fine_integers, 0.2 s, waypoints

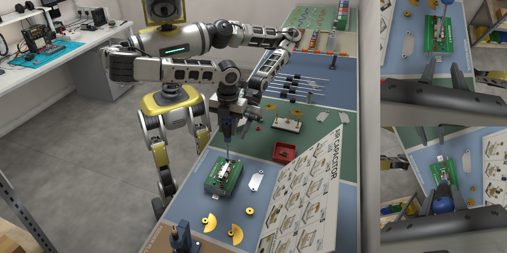R 418 61 213, 0 1 -100, 76 65 0, 33. L 345 143 112, 36 -61 -71, -86 -52 0, 34. Base. Camera 1045 -276 772, -76 25 -60, 37 93 -7
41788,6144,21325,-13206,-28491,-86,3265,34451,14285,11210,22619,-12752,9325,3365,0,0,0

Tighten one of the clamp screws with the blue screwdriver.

41818,6239,22025,-9372,-29965,-83,2283,34545,14230,11199,22622,-12751,9324,3366,2,1,2
